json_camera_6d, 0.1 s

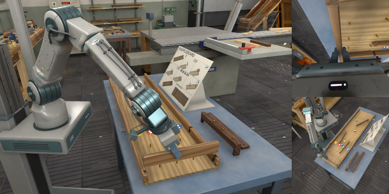R 102 185 722, 45 76 47, -25 -40 88, 14. Base. Camera 1419, -3 -91 -42
{"arm": {"position": [0.102, 0.185, 0.722], "rotation": [-0.856, 0.518, -0.008, -0.250, -0.400, 0.882], "gripper": 0.014}, "base": [0.000, 0.000, 0.000]}

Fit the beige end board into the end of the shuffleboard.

{"arm": {"position": [0.100, 0.193, 0.725], "rotation": [-0.854, 0.521, -0.018, -0.261, -0.397, 0.880], "gripper": 0.000}, "base": [0.000, 0.000, 0.000]}
